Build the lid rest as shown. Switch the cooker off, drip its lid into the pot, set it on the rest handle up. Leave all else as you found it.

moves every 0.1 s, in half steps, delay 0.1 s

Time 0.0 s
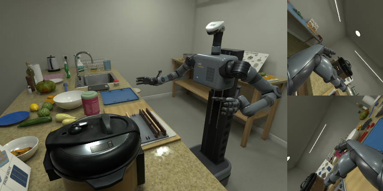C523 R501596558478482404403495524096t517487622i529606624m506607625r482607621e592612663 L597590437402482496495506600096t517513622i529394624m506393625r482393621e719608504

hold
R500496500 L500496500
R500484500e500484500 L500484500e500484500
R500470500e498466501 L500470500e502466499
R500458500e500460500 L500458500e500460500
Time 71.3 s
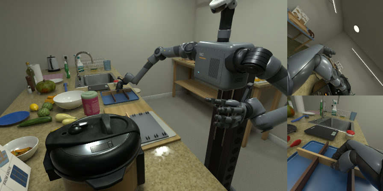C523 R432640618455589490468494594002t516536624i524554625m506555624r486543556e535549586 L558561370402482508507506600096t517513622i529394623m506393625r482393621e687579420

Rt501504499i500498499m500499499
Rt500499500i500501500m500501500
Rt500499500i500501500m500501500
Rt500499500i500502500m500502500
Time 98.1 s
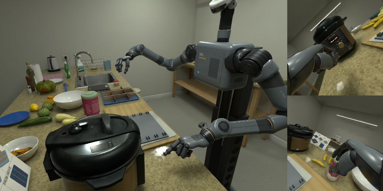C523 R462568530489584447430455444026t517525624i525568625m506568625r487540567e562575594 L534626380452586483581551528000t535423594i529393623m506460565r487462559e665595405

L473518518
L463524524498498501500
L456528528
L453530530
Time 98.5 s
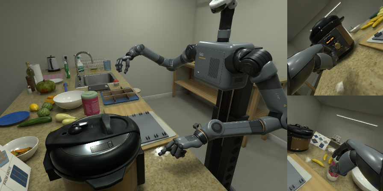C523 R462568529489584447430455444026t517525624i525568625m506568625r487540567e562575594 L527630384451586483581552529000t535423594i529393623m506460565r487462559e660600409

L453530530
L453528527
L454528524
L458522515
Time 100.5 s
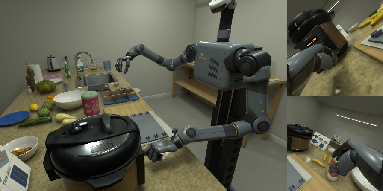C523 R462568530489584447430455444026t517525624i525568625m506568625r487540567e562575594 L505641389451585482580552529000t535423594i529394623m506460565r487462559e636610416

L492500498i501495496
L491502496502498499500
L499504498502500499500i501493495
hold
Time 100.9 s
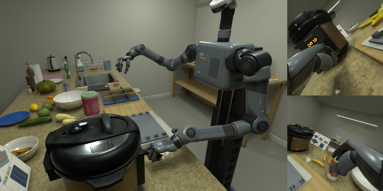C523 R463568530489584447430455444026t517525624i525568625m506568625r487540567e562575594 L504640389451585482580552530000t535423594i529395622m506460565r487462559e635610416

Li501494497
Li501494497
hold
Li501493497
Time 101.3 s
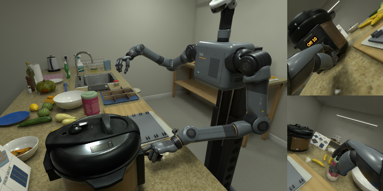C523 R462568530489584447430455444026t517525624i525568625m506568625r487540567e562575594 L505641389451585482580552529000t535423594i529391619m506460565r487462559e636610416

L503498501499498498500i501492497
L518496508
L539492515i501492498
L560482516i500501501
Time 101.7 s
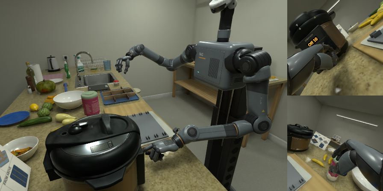C523 R462568530489584447430455444026t517525624i525568625m506568625r487540567e562575594 L509640391452586482580551530000t535423594i530383617m506460565r487462559e640609418

L567468512i500504503
L562452499i499507503
L553440488
L546436483
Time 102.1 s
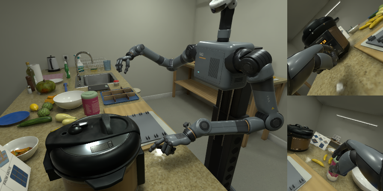C523 R462568530489584447430455444026t517525624i525568625m506568625r487540567e562575594 L521632391452586482580552530000t535423594i530389620m506460565r487462559e651606417

L543436482e548466459
L545434481e546462460
L544436484e543462466
L534446487e533468474
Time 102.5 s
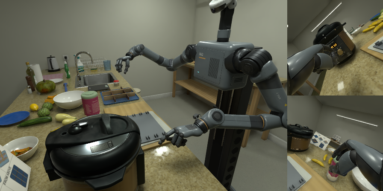C523 R462568529489584447430455444026t517525624i525568625m506568625r487540567e562575594 L531617387452586482580552530000t535423594i530390620m506460565r487462559e661599409

L523462491e524476482
L511482496
hold
hold
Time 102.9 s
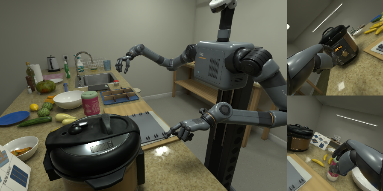C523 R462568530489584447430455444026t517525624i525568625m506568625r487540567e562575594 L535611386452586482580551530000t535423594i530390620m506460565r487462559e667593405

hold
Lt500500501i500500501
Lt500510511i500501501m500501506r500501502
Lt495537528i500502502m500496529r501504516
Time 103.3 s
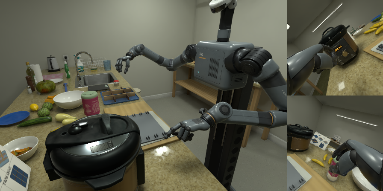C523 R462568530489584447430455444026t517525624i525568625m506568625r487540567e562575594 L535611386452586482580551530000t535425597i530390621m506460567r487463560e667593405

Lt490564529i500503502m500472552r500483550
Lt486573515i500503502m500440549r497450558
Lt487549503r495434539
Lt491530496m500467506r496448511
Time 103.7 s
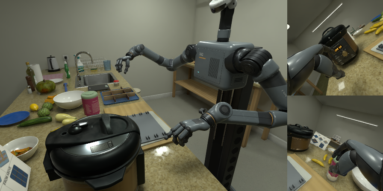C523 R462568530489584447430455444026t517525624i525568625m506568625r487540567e562575594 L535611386452586482581551530070t524493626i529393623m506420624r486433619e667593405

Lm500483500r498477500
Lt498507498m500490500r499489498
hold
hold
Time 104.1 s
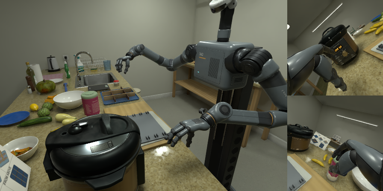C523 R462568530489584447430455444026t517525624i525568625m506568625r487540567e562575594 L535611386452586482580551530096t517512622i529393623m506394625r482395621e667593405

L495480496499500503500t500496501i499509501m500503499r500504500
L488458495500500504500t500490502i499514502m500509500r501510500
L481436495499500505500t500486502i499515501m500511500r501512500
L475420493498500508500t500489501i499513500m500512500r501512500
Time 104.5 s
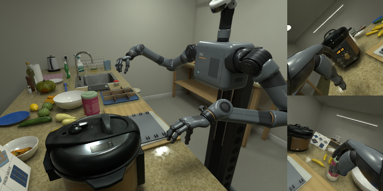C523 R462568530489584447430455444026t517525624i525568625m506568625r487540567e562575594 L533602385449584481579554529083t517504624i528407625m506402625r483403621e664593401

L474410492496500509500i499511500m500512500r501512500
L473408493496500509500i499511500m500512500r501512500
L470408492496500509500t499497498i499512500m500512500r501512500e451492447
L467408491496500509500t499493499i499512500m500512500r501512500e445490444
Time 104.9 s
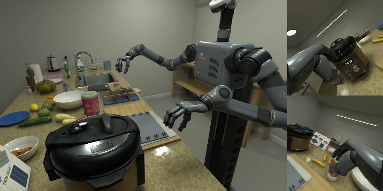C523 R462568530489584447430455444026t517525624i525568625m506568625r487540567e562575594 L526583384444580479575560528060t517497624i526422625m506417625r484418621e655592391

L459414489496500509500t500490500i499505500m500512500r501512500e433492449
L450420485496500509500t500489500i500504500m500505500r500505500e425492454
L437428483496500509500t500489500m500505500r500504500e415488457
L429438481498500508500t500489500e412488463
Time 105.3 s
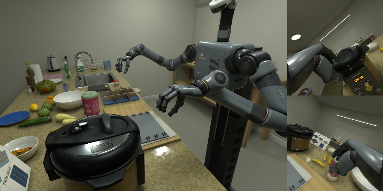C523 R462568530489584447430455444026t517525624i525568625m506568625r487540567e562575594 L515565381439576477571565526038t517484624i526430625m506428625r485428621e638590380

L421450479498500508500t500497499i500504499m500503499e411488473
L414462478496500509500t501486497i499509498m500506498e413488481
L414472478496500509500t500499500i500501500m500501500
L416478479497500506500t501489498i500503499m500502499
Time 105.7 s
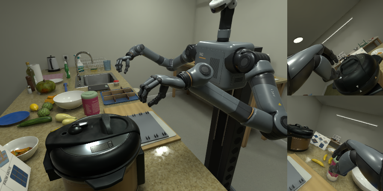C523 R462568530489584447430455444026t517525624i525568625m506568625r487540567e562575594 L497555376434572476567570525022t517473622i525436624m506433624r485430621e619587376

L433484484499500505500t499503501i500495501m500497501
L452490489m500498501
L475496493499500503500
hold
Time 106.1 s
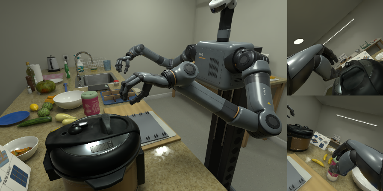C523 R462568530489584447430455444026t517525624i525568625m506568625r487540567e562575594 L486553373433570475565572525027t517475623i525431625m506431625r485430621e609585376

hold
hold
hold
hold
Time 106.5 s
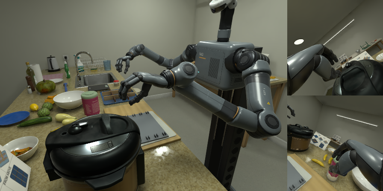C523 R462568530489584447430455444026t517525624i525568625m506568625r487540567e562575594 L486553373433570475565572525028t516476623i526431625m506431625r485430621e609586376

L489516497497500506500
L479532496495500512500
L471544494495500515500
L467550491493500516500
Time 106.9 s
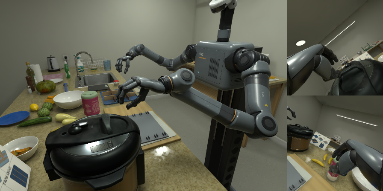C523 R462568530489584447430455444026t517525624i525568625m506568625r487540567e562575594 L482558372428564473560577523028t516476623i526431625m506431625r485430621e609591381

L462550490492500514500
L458542487495500512500
L457532486498502508500
L460522486
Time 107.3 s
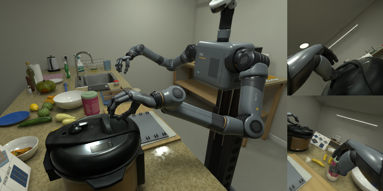C523 R462568530489584447430455444026t517525624i525568625m506568625r487540567e562575594 L472567370423556471553583519028t516476623i526431625m506431625r485430621e604597390

L468510489
L476506491
L479502491
L482500492
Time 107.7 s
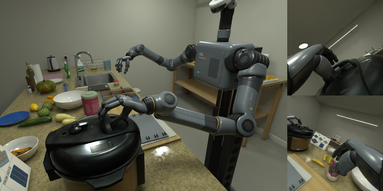C523 R462568530489584447430455444026t517525624i525568625m506568625r487540567e562575594 L466569367422556472553583519028t516476623i526431625m506431625r485430621e598596392

L488500495
hold
hold
hold
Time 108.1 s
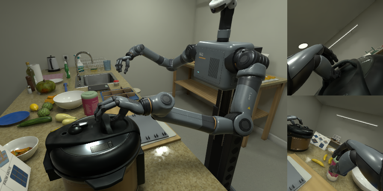C523 R462568530489584447430455444026t517525624i525568625m506568625r487540567e562575594 L464569367422556471553583519028t516476623i526431625m506431625r485430621e597596393

hold
Lt500497500i500503500m500503500r500503500
Lt500495500i500505500m500505500r500505500
Li500505500m500505500r500505500
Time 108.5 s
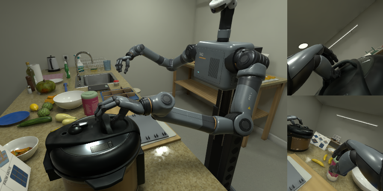C523 R462568530489584447430455444026t517525624i525568625m506568625r487540567e562575594 L465569367422556471553583519023t516473623i525434625m506433625r486433621e597596393

Lt500496500i500505500m500506500r500505500
Lt500497500i500505500m500506500r500505500
Lt500497500i499505500m500506500r500505500
Lt500497500i499505500m500506500r500505500
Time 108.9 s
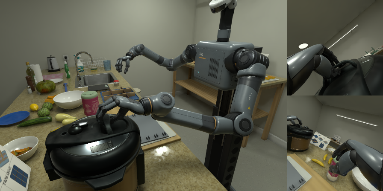C523 R462568530489584447430455444026t517525624i525568625m506568625r487540567e562575594 L465569367422556471553583519012t517469623i525440625m506441625r486439621e597596393

Lt500501500i499506500m500506500r500505500
Li499506500m500506500r500505500
Lt501500500m500502500r501506500
Lt502485496i499507496m500503497r501507500
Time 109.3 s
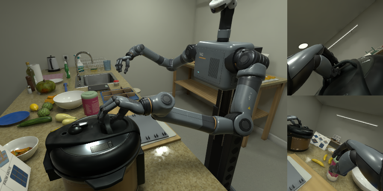C523 R462568530489584447430455444026t517525624i525568625m506568625r487540567e562575594 L465569367422556471553583519008t517470624i524445625m506446625r487445621e597596393

Lt503471489i499514492m500507495
Lt505464483i498519490m500510494r501507497
Lt504468485r501509496
Lt504472487i498519491m500510495r501509496
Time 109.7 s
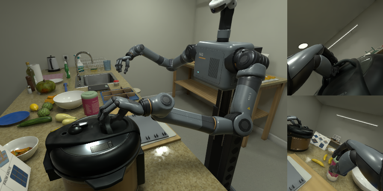C523 R462568529489584447430455444026t517525624i525568625m506568625r487540567e562575594 L464570367422556471552583519000t517462621i524447624m506448623r487448622e597596393

Li498519490
L503492501500498500500
L502492503501490497500r501509496e493498500
L500492504503484494500e483498507
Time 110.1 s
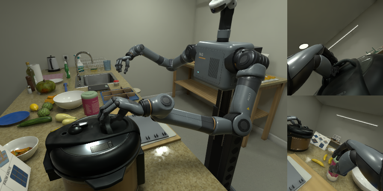C523 R462568529489584447430455444026t517525624i525568625m506568625r487540567e562575594 L464570367422555470552584519000t517462621i524447623m506448624r487448622e597596394

L498492508503478494500e475500521
L497492511503474494500i499517492e468500532
L495492515503470494500e462500538
L493490516502468496500
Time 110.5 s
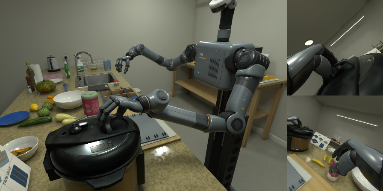C523 R462568529489584447430455444026t517525624i525568625m506568625r487540567e562575593 L464570367431559458550581531000t513463621i524449622m506448624r487445623e591597401

L492490518502466496500t509471487i499514493m500509495r501512494
L492490518501466497500e457486522
L491490517501468497500e460478507
L490490515501470497500t509471487r501513493e459476510
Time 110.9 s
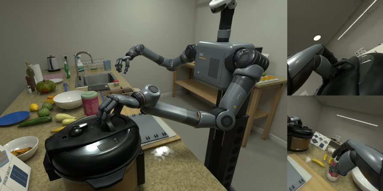C523 R462568529489584447430455444026t517525624i525568625m506568625r487540567e562575594 L463570368442559444542581542000t515463621i524449623m506448623r487447622e584595405

L492490514501474497500e461478513
L496490509502478499500e468480509
L500490507502486499500
Lt504474488i499518491m500507496
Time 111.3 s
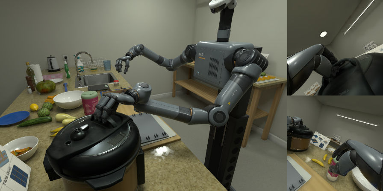C523 R462568529489584447430456444026t517525624i525568625m506568625r487540567e562575594 L461570369451559436535581547000t518461620i524447623m506449623r487450620e579592406

hold
hold
R503498501 L499474494
L491452484t503474488
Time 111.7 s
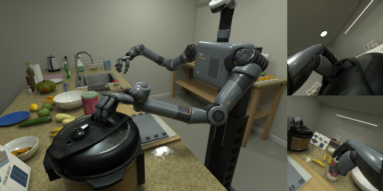C523 R462568529489584447430455444026t517525624i525568625m506568625r487540567e562575594 L461568369452559435536580547000t518461620i524447623m506449623r487450621e577591407

L486436476
L487426477499500503500t502476490r501509495
L502420499494502506500t502476489i498519491m500506497
L522418526491506508500
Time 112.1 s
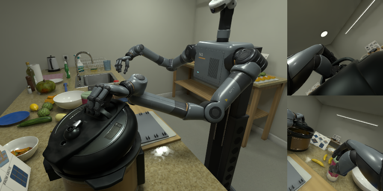C523 R461569529489584447430456444026t517525624i525568625m506568625r487540567e562575594 L457557363452559435535581547000t518460621i524448623m506451622r487453619e573586405

L544434548496508505500t503473487m500506497r500505497
L553452555503510498500i499518491r500503498
R505498504 L547464545510512490500e508512509
L531464530517512486500t503472487e494492494
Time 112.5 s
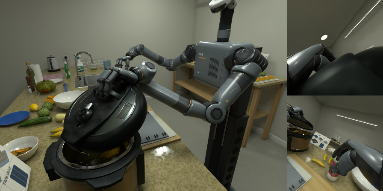C523 R462568530489584447430455444026t517525624i525568625m506568625r487540567e562575594 L467546374447560441540580545000t518461621i524449623m506454621r488455618e575589407

L510466506521508481500i498519491r500502499e476468482
L492464486522506478500e460452486
L484466480521506476500e453444495
L484466480521508476500
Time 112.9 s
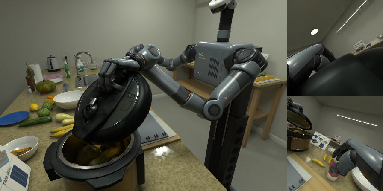C523 R462569529489584447430456444026t517525624i525568625m506568625r487540567e562575594 L466541372455577455555564555000t518460621i524449624m506453622r488454618e567580404

L484464480524506477500t503471486i498520490m500506497
L485464478524506477500
L486468480519506482500
L491472484514504485500i498521489m500507496
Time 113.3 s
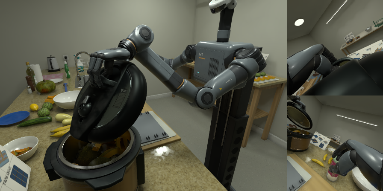C523 R462569529489584447430455444026t517525624i525568625m506568625r487540567e562575594 L462536367468590471567544560000t517460622i524449624m506453622r487454619e559565404

L496480493508502491500
L503486501
hold
Lt502471486m500508495
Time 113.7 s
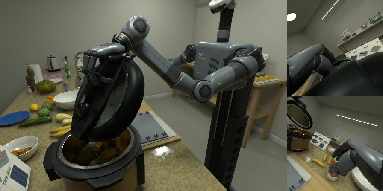C523 R462569529489584447430456444026t517525624i525568625m506568625r487540567e562575594 L461535366471592475569538561000t517460622i524449624m506453622r487454619e557561404

hold
hold
L505490504502500499500m500506497r500503499
hold
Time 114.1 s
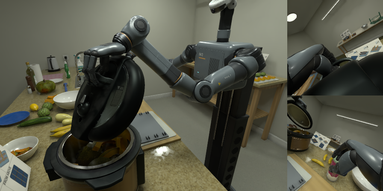C523 R462569529489584447430456444026t517525624i525568625m506568625r487540567e562575594 L461535366471592475569538561000t517461622i524449624m506453622r487453619e557561404

L505490504
hold
hold
hold
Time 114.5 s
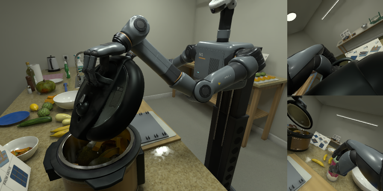C523 R462569529489584447430455444026t517525624i525568625m506568625r487540567e562575594 L461535366471592475569538562000t517460622i524449624m506453623r487453620e557561404

hold
hold
hold
hold
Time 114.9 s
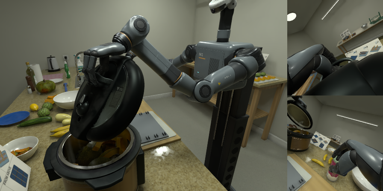C523 R462569529489584447430456444026t517525624i525568625m506568625r487540567e562575594 L461535366471592475569538562000t517460622i524449624m506453623r487453620e557561404

hold
hold
hold
hold
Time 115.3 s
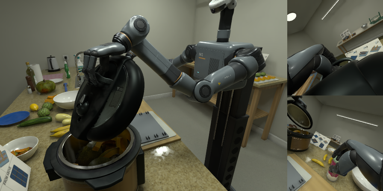C523 R462569529489584447430456444026t517525624i525568625m506568625r487540567e562575594 L461535366471592475569538562000t517460622i524449624m506453623r487453620e557561404

hold
hold
hold
hold
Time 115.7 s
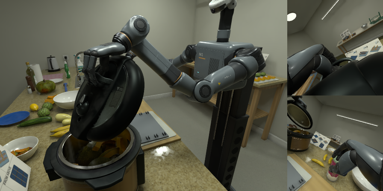C523 R462569529489584447430456444026t517525624i525568625m506568625r487540567e562575594 L461535366471592475569538562000t517460622i524449624m506453623r487453620e557561404

hold
hold
hold
hold
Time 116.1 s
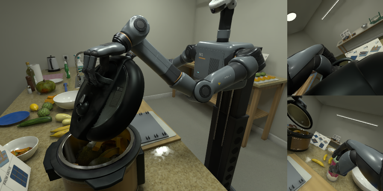C523 R462569529489584447430456444026t517525624i525568625m506568625r487540567e562575594 L461535366471592475569538562000t517460622i524449624m506453623r487453620e557561404

hold
L507488505
L508486507
hold
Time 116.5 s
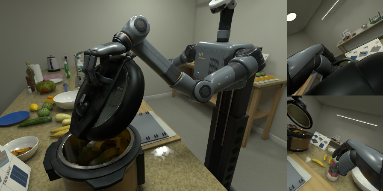C523 R462569529489584447430456444026t517525624i525568625m506568625r487540567e562575594 L461534366471592475569538562000t517460622i524449624m506453623r487453620e557561404

hold
hold
hold
hold
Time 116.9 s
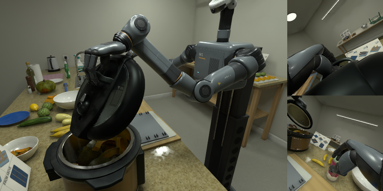C523 R462569529489584447430455444026t517525624i525568625m506568625r487540567e562575594 L461534367471592475569538562000t517460622i524449624m506453623r487453620e557561404

hold
L506490503
hold
hold
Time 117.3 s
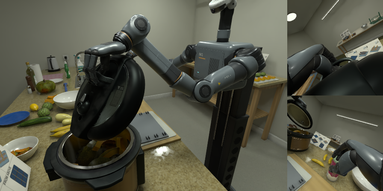C523 R462569529489584447430456444026t517525624i525568625m506568625r487540567e562575594 L461534367471592475569538562000t517460622i524449624m506453623r487453620e557561404

hold
hold
hold
hold
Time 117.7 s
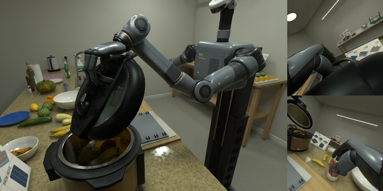C523 R462569529489584447430456444026t517525624i525568625m506568625r487540567e562575594 L461534367471592475569538562000t517460622i524449624m506453623r487453620e557561404

hold
hold
hold
hold
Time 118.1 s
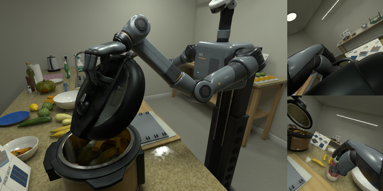C523 R462569529489584447430455444026t517525624i525568625m506568625r487540567e562575594 L461534367471592475569538562000t517460622i524449624m506453623r487453620e557561404

hold
hold
hold
Lt502472487m500506496
